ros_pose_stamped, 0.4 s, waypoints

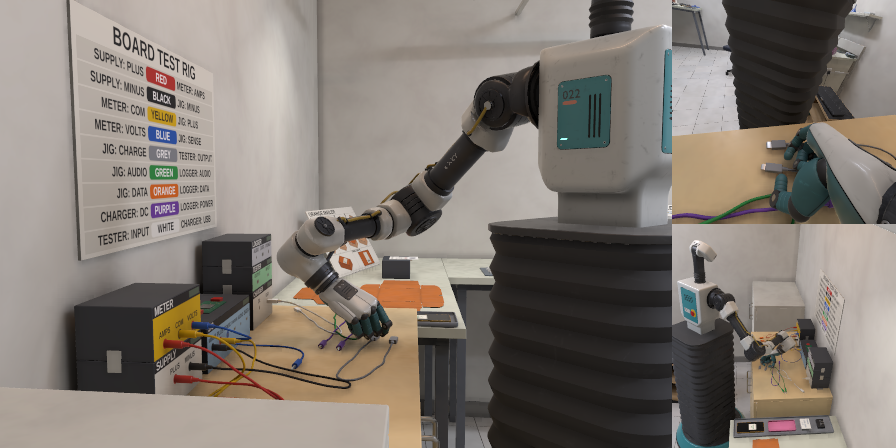R 185 -377 880, -43 -9 -90, -20 98 0, 11, tips 17 28 106, 18 66 108, 7 44 74, -10 40 66, -22 39 59. Base. Camera 929 462 1198, -61 -79 -8, -79 62 -1
pose: {position: {x: 0.1849, y: -0.3767, z: 0.8803}, orientation: {x: 0.099, y: -0.970, z: 0.022, w: 0.223}}
gripper: {position: 0.0113}
thumb: {thumb_x: 0.0172, thumb_y: 0.0284, thumb_z: 0.1065}
index: {index_x: 0.0178, index_y: 0.0655, index_z: 0.1079}
middle: {middle_x: 0.0065, middle_y: 0.0439, middle_z: 0.0741}
ring: {ring_x: -0.0102, ring_y: 0.0403, ring_z: 0.0660}
little: {little_x: -0.0216, little_y: 0.0387, little_z: 0.0594}
base: {forward: 0.0000, left: 0.0000, turn_left: 0.000}

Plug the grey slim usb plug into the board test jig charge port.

pose: {position: {x: 0.1794, y: -0.3781, z: 0.8628}, orientation: {x: 0.099, y: -0.970, z: 0.023, w: 0.222}}
thumb: {thumb_x: 0.0173, thumb_y: 0.0278, thumb_z: 0.1070}
index: {index_x: 0.0178, index_y: 0.0657, index_z: 0.1078}
middle: {middle_x: 0.0065, middle_y: 0.0440, middle_z: 0.0736}
ring: {ring_x: -0.0103, ring_y: 0.0405, ring_z: 0.0655}
little: {little_x: -0.0209, little_y: 0.0388, little_z: 0.0593}
